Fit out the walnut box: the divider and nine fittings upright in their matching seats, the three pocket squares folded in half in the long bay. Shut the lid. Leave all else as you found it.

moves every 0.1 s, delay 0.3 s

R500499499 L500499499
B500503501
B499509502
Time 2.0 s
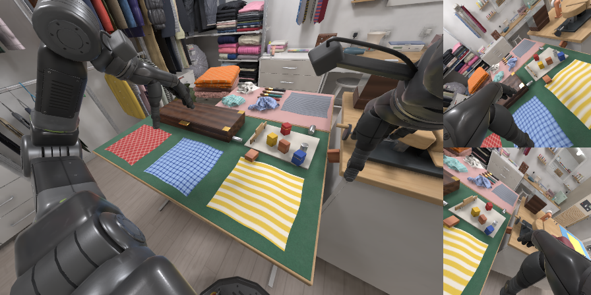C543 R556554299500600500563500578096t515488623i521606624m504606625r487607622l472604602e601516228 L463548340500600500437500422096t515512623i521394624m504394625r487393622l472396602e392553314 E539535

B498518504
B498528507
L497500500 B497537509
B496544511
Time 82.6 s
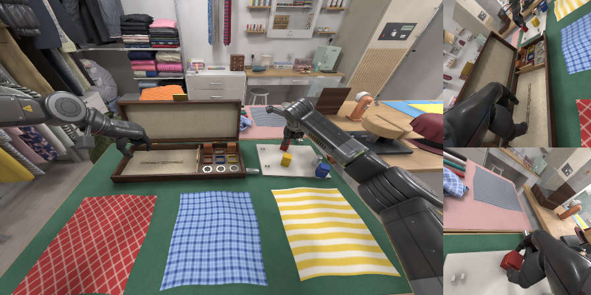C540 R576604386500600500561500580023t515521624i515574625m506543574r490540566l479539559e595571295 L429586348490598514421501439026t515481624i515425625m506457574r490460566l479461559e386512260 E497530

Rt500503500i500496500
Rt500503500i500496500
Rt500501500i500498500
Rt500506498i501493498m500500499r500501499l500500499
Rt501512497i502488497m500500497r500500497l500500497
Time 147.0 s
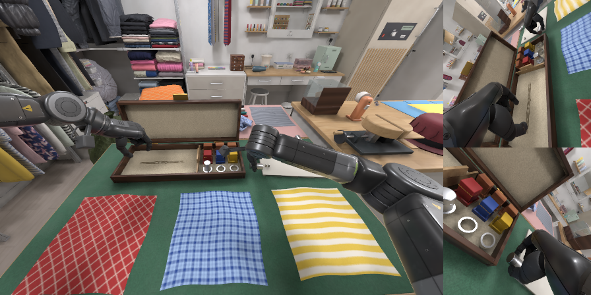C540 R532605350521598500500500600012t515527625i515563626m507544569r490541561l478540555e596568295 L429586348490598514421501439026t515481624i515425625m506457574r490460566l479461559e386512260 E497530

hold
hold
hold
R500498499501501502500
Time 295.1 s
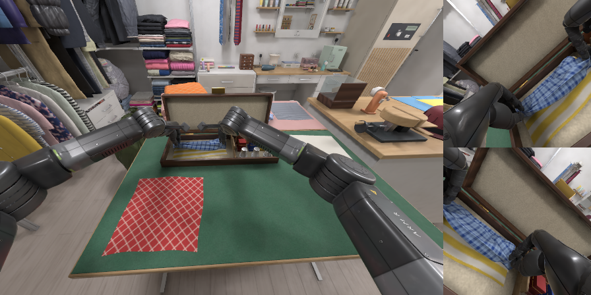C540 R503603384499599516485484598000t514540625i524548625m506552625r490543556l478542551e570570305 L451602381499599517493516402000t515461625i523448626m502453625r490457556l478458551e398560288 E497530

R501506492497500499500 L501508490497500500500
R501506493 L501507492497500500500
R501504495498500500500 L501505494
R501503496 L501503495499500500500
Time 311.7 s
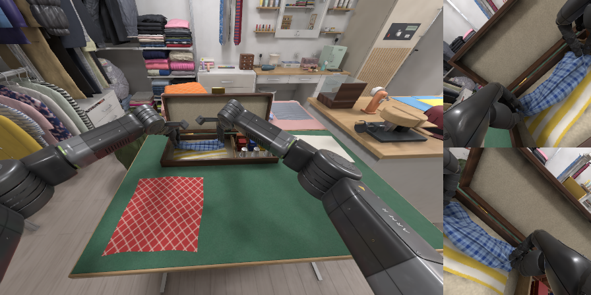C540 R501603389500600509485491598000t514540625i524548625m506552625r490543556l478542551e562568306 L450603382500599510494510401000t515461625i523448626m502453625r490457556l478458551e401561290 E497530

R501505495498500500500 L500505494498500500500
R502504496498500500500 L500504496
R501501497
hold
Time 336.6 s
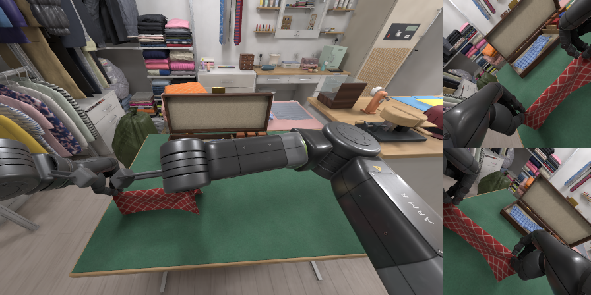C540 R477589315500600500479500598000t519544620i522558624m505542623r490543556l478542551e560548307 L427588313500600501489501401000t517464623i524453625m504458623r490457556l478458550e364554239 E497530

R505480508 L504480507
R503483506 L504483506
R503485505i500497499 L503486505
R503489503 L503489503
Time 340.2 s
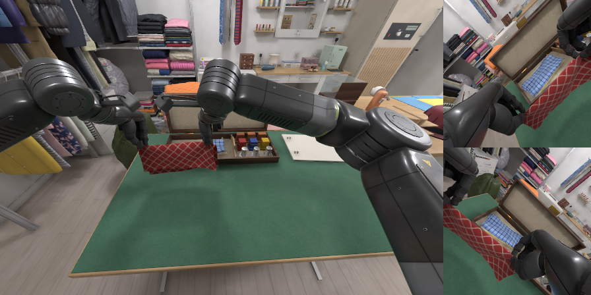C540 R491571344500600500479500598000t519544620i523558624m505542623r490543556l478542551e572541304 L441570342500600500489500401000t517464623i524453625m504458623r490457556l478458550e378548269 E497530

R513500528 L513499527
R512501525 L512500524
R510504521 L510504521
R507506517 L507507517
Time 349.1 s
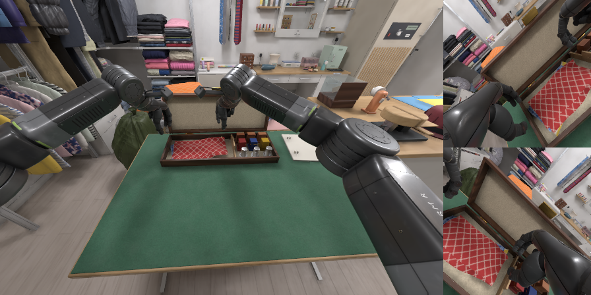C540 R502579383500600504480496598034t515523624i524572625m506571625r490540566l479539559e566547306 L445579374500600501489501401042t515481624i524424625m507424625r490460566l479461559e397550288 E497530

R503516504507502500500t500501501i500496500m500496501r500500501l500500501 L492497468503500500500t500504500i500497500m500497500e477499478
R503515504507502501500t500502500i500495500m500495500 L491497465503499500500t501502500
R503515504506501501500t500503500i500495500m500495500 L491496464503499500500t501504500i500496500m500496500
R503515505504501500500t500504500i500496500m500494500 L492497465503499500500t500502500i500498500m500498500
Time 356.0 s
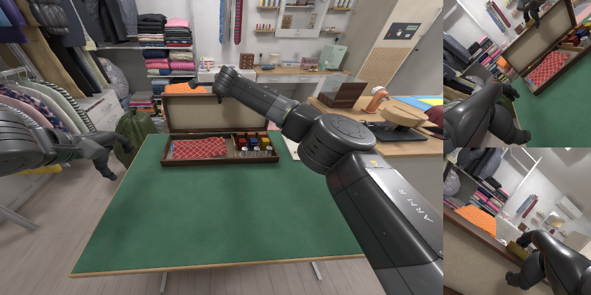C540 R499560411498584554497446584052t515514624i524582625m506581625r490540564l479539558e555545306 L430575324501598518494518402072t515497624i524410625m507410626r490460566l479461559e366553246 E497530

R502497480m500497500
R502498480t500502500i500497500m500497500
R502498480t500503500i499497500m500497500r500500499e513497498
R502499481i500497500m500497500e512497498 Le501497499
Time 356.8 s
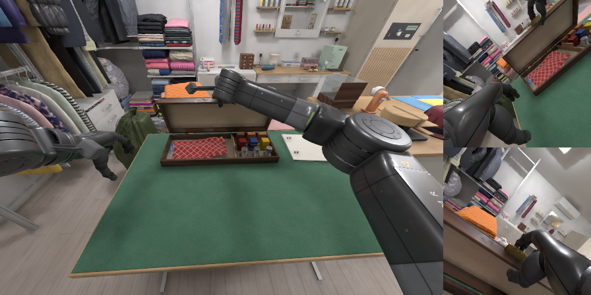C540 R500558395498584555496445584041t515520624i524576626m506576625r490541561l478540555e568545306 L430576324501598518494518402072t515497624i524410625m507410626r490460566l479461559e366552246 E497530

R501503485i500497499m500497499
R502504485t500502500i500497500m500497500
R502503485501500501500t500501500m500498500
R502504485502500501500
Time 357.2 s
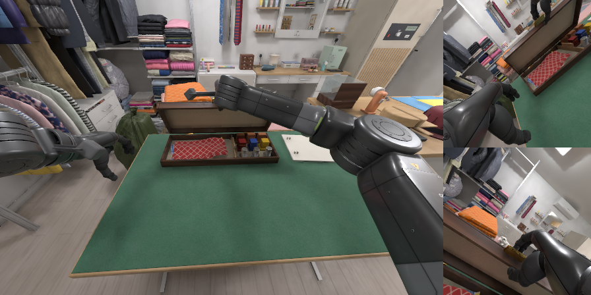C540 R500559389498583555496445583034t515523624i524572625m506573625r490541560l478540555e572545305 L430576324501598518494518402072t515497624i524410625m507410626r490460566l479461559e366552246 E497530

R502506485502500500500t500502500i500498500m500498500
R502507485503500500500
R502507485504500500500i500498500m500498500
R502507486504500500500t500502500i500498500m500498500
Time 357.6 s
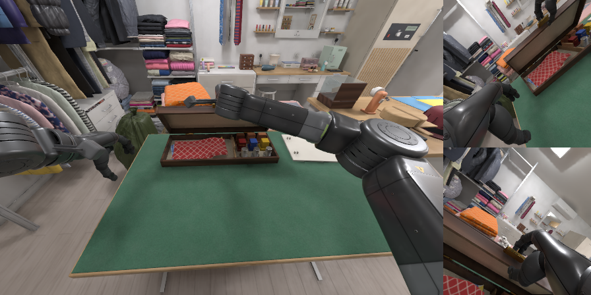C540 R500562383497582557497443582031t516525624i524570625m506571625r490541560l478540555e575547305 L430576324501598518494518402072t515497624i524410625m507410626r490460566l479461559e366552246 E497530

R501508487503500500500
R501508488503500500500t499502500i500496500m500496500r500499506l500499505e504504499
R501507488504500500500t499503500i500495500m500496500e505503499
R502506489504500500500i500495500m500496500
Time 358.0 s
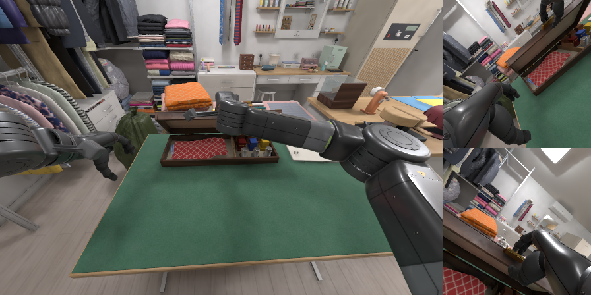C540 R500565378497579561497439579026t516527624i524568625m506568625r490541560l478540555e578550304 L430576324501598518494518402072t515497624i524410625m507410626r490460566l479461559e366552246 E497530

R502507490503500500500t500503500i500496500m500496500
R501505492502500501500i500497500m500496500
R501504494t500501500m500499500r500500499l501500499
R501502497501500500500t500503499i500498499m500499499r500500498l501500498
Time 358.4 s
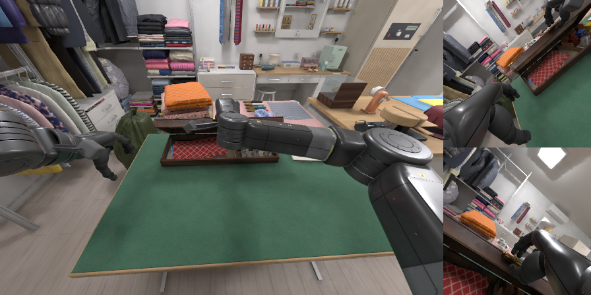C540 R501568373497576565497434575019t515529624i524563625m506564625r490540566l478539560e580551303 L430576324501598518494518402072t515497624i524410625m507410626r490460566l479461559e366552246 E497530

R501500498t500504499i500498499r500500497l501500497
Rm500499500r500500497
Rr500500497l500500498
Rr500501498l500501498
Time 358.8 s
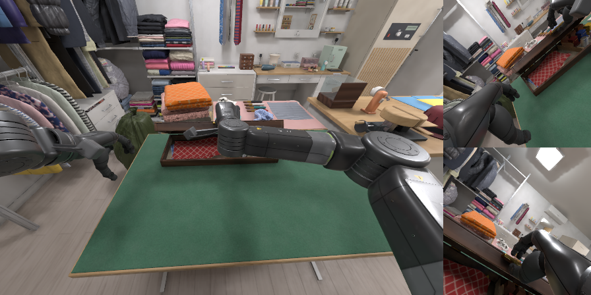C540 R500570372497574567497433574014t515532624i524560625m506561624r490540565l479539559e581553303 L430576324501598518494518402072t515497624i524410625m507410626r490460566l479461559e366552246 E497530

hold
Rr500501499
R501498500
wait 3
R501500498501500500500
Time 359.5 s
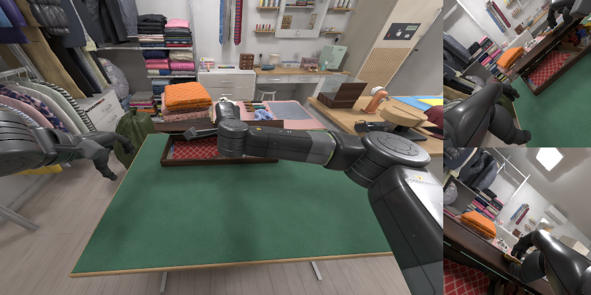C540 R500570372497574567497433574013t515532624i524559624m506560625r490541561l479540555e581553303 L430576324501598518494518402072t515497624i524410625m507410626r490460566l479461559e366552246 E497530

R501503496
R502506493502500500500
R502507491503500500500
R502509491504500501500
R501510491504500501500t500498501i500503501m500502500r500499505l500499504
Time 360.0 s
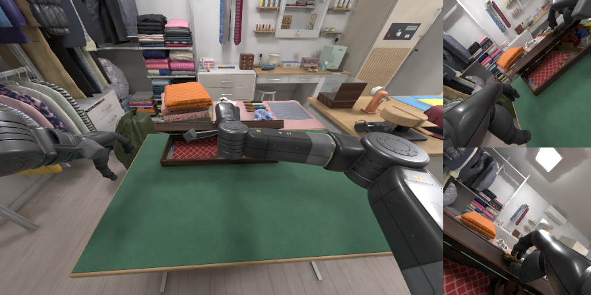C540 R500570371497574568497432574011t515534623i524559624m506560625r490541561l479540555e581554303 L430576324501598518494518402072t515497624i524410625m507410626r490460566l479461559e366552246 E497530

R501512490504500500500e501507499
R501513489504500500500t500497501i500503500l500499503e501507499
R501513489504500500500i500502500l500500501e502509499
R502515490504500500500t500499500m500501500e500512500
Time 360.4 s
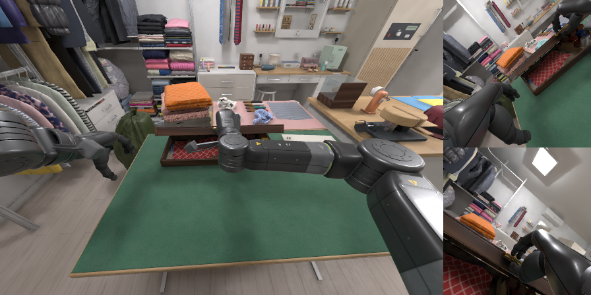C540 R501575367496570572497428570013t515532624i524560625m506561625r491540564l479539557e582557303 L430576324501598518494518402072t515497624i524410625m507410626r490460566l479461559e366552246 E497530

R502514491505500501500e501512499
R501515491505500501500
R501514492505500500500
R501515492504500500500
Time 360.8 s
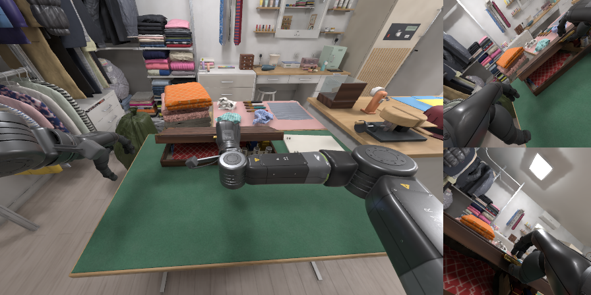C540 R501581364496565576497424565018t515530624i524563625m506563625r491540566l479539559e583561303 L430576324501598518494518402072t515497624i524410625m507410626r490460566l479461559e366552246 E497530

R501514493504500500500
R501514493504500500500t501502500
R501513494504500500500e497508500
R501512495504500501500
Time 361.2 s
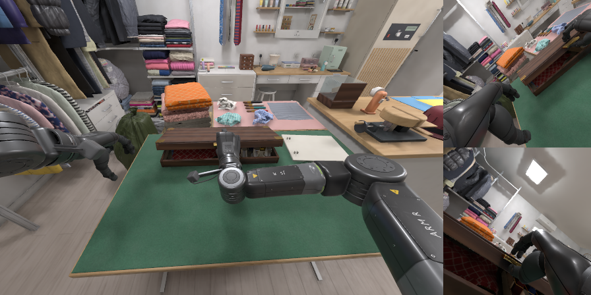C540 R501587361496560580497420560019t515529624i524563625m506563625r491540566l479539559e582567302 L430576324501598518494518402072t515497624i524410625m507410626r490460566l479461559e366552246 E497530

R501510496503500501500
R501510497503500500500t500502500
R501509497
R501508497502500500500
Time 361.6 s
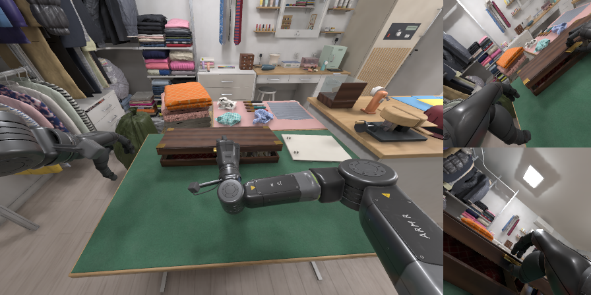C540 R501593359496555583498417555018t515530625i524563625m506563625r491540566l479539559e582571302 L430576324501598518494518402072t515497624i524410625m507410626r490460566l479461559e366552246 E497530

R501506498502500500500
R501505499502500500500t500502499
R501503499
R501503498501501501500
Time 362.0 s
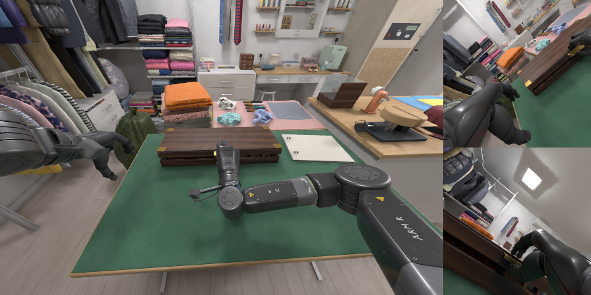C540 R501597358496553585498415553018t515530625i524563625m506563625r491540566l479539559e581574301 L430576324501598518494518402072t515497624i524410625m507410626r490460566l479461559e366552246 E497530

R501502498
R501502499501500500500
R501501499e499498501
R501502499501500500500
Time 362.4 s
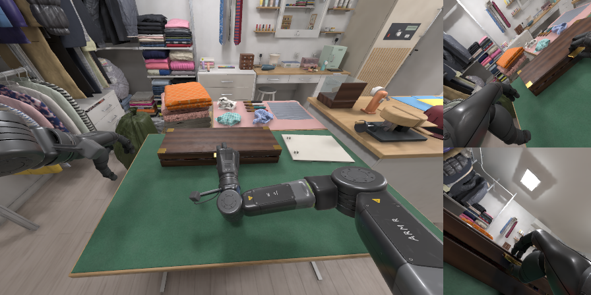C540 R501599358496551586498414551018t515531624i524563625m506563625r491540566l479539559e581576301 L430576324501598518494518402072t515497624i524410625m507410626r490460566l479461559e366552246 E497530

R501501499
R501502499
hold
R501501499
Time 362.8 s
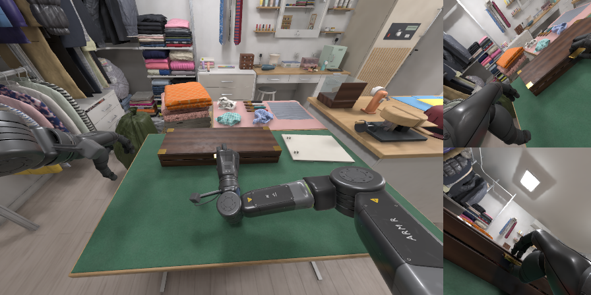C540 R501600358496550586498413550018t515530624i524563625m506563625r491540566l479539559e580576301 L430576324501598518494518402072t515497624i524410625m507410626r490460566l479461559e366552246 E497530

R501500499
R501500499
Rm500500501
Rm500499501
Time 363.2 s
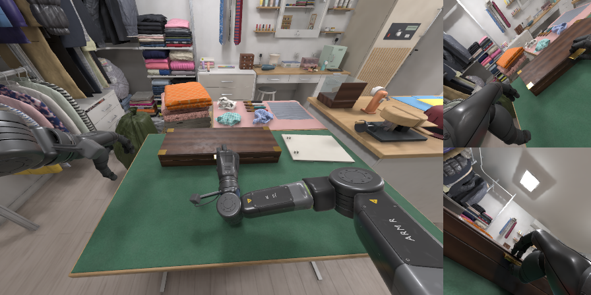C540 R501601357496550587498413550018t515531624i524563625m506563625r491540566l479539559e580577301 L430576324501598518494518402072t515497624i524410625m507410626r490460566l479461559e366552246 E497530

hold
Rt499501500i499499500
hold
R501500499t499498500i499502500m500502499 Lt500503500i500497500m499497500
Rt500497500
R501499497t500494500i500505500m500505499 Lt500505500i500495500m500495500
R501499496i500505500m500505500
R501499494t500495500i501505500m500505500 Lt500504500i500495500m500495500
R502498491t500496500 Lt500503500
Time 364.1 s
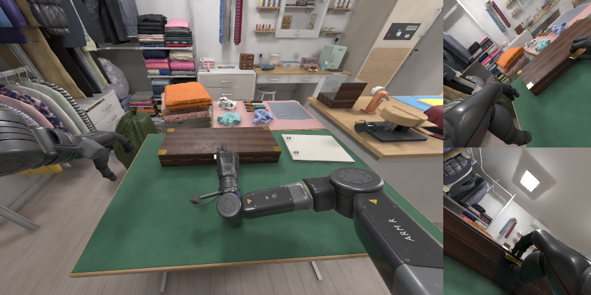C540 R501601357496550586498413550022t514529624i523566625m506566625r491540566l479539559e580577301 L430576324501598518494518402077t515499624i524407625m506407626r490460566l479461559e366552246 E497530

R502498487t501495500i501504500m500503500 Lt500504500i500495500m500495500
R501498485t501496500m500504500 Lt500503500
R502498484499500500500t500496500i500504500m500504500e501499500 Lt500504500i500496500m500495500
R504497483498500500500t500495500i500505500m500505500e503496500 Lt500503500
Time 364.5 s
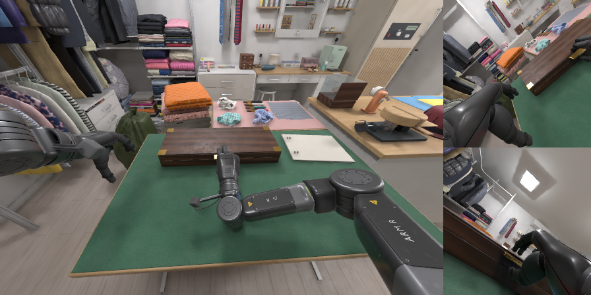C540 R501601354496550586498414550033t514523624i524571626m506571625r491540566l479539559e580578300 L430576324501598518494518402088t515505624i524401625m506402626r490460566l479461559e366552246 E497530

R507495483496500500500m500504500 Lt500504499i500496499m500495500
R508493483494500499500t500493500i500506500m500506500
R511490486492500499500t500496500i500503500m500503500 Lt500503499
R515487489490499499500t500493500i500507500m500507500
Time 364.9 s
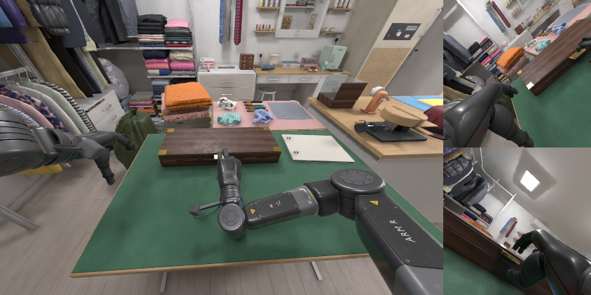C540 R502601348496552585498415552044t515518624i524577626m506577625r491540566l479539559e581578300 L430576324501598518494518402096t515509624i524397625m506397626r490460566l479461559e366552246 E497530

R518486492488499499500t500497500i500503500m500503500
R519484493488499499500t500493500i500507500m500507500e523480494
R519484493488499499500t500497500i500503500m500503500
R519483493487499498500t500492500i500508500m500508500
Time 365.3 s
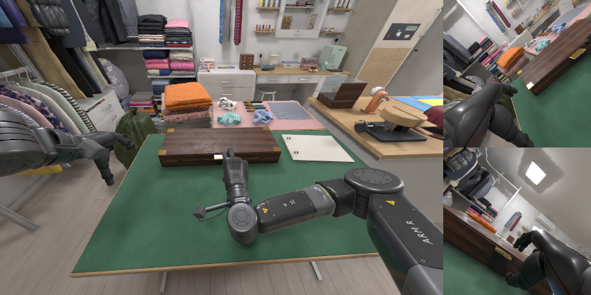C540 R507597342496563578496422562057t515511624i524583626m506583625r491540566l479539559e587575299 L430576324501598518494518402096t515512623i524394624m506394626r490460566l479461559e366552246 E497530

R520484493487499498500t500496500i500503500m500503500
R520484494487499499500t500492500i500507500m500508500
R520484494488499499500t500496500i500503500m500503500
R519484494488499499500t500492500i500508500m500508500
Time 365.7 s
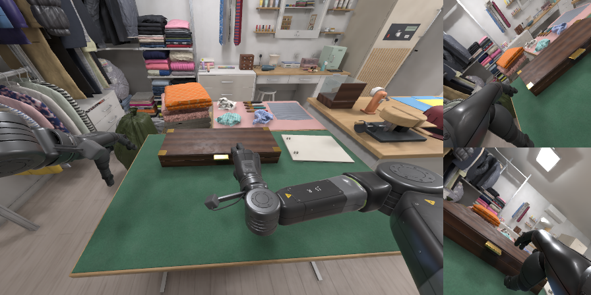C540 R515591339497576565494435576070t515505624i524590626m506590625r491540566l479539559e596567296 L430576325501598518494518402096t515513623i524394624m506394626r490460566l479461559e366552247 E497530

R518485493488499498500t500496500i500504500m500504500e518479488
R517485494489499498500t500494500i499506500m500507500
R515487495490499499500t500496500i499504500
R514489496491499500500t500495499i500505499m500505500
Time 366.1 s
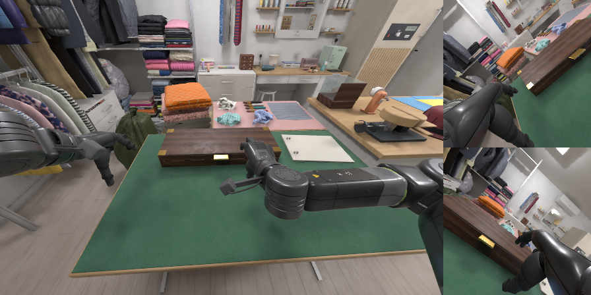C540 R522586336497586550492450586085t515497625i524597626m506597625r491540566l479539559e605560291 L430576325501598518494518402096t515513623i524394624m506394626r490460566l479461559e366552247 E497530

R511491496492499499500t501496499i500504499m500505500
R510492496494500499500
R508493497495500499500t500498499i500503499m500503500
R506494498496500500500
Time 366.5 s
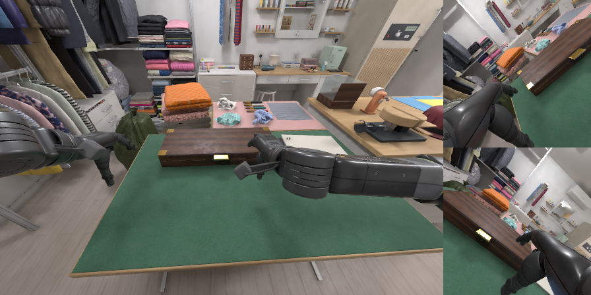C540 R528581334497593538490462592096t515491624i524603625m507603625r491540566l479539559e611554286 L430576325501598518494518402096t515513623i524394624m506394626r490460566l479461559e366552247 E497530

R504496498
R502498498499500500500t500499500
hold
hold
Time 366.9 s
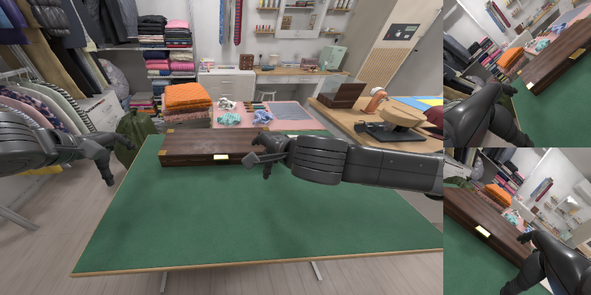C540 R531579333498595531489469594096t515489623i524606624m507606625r491540566l479539559e613551284 L430576325501598518494518402096t515513623i524394624m506394626r490460566l479461559e366552247 E497530

hold
hold
hold
hold
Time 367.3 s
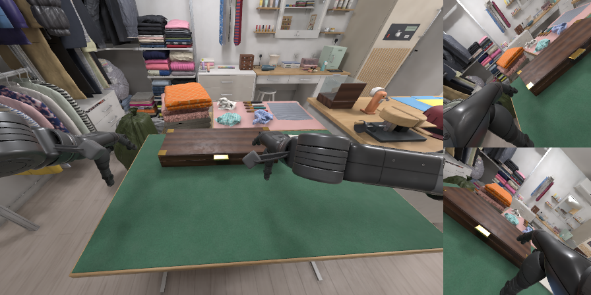C540 R531579333498595531489469595096t515488623i524606624m507606625r491540566l479539559e613551283 L430576325501598518494518402096t515513623i524394624m506394626r490460566l479461559e366552247 E497530

hold
hold
hold
hold
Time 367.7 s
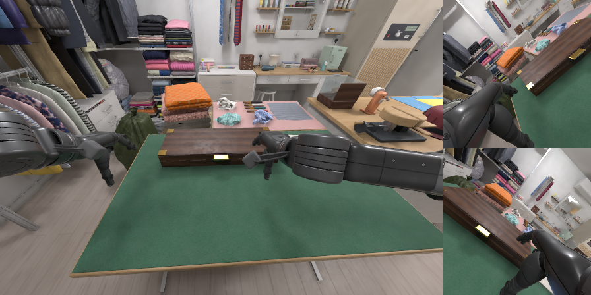C540 R531579333498595531489469595096t515488623i524606624m507606625r491540566l479539559e613551283 L430576325501598518494518402096t515513623i524394624m506394626r490460566l479461559e366552247 E497530

hold
hold
hold
hold
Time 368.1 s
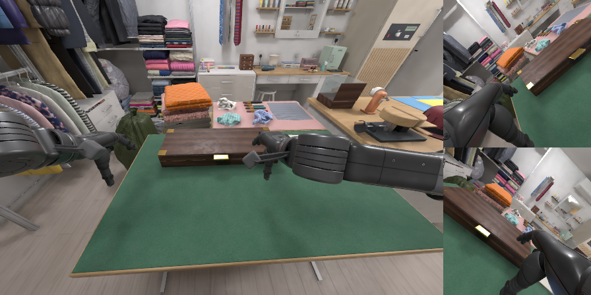C540 R531579333498595531489469595096t515488623i524606624m507606625r491540566l479539559e613551283 L430576325501598518494518402096t515513623i524394624m506394626r490460566l479461559e366552247 E497530

done
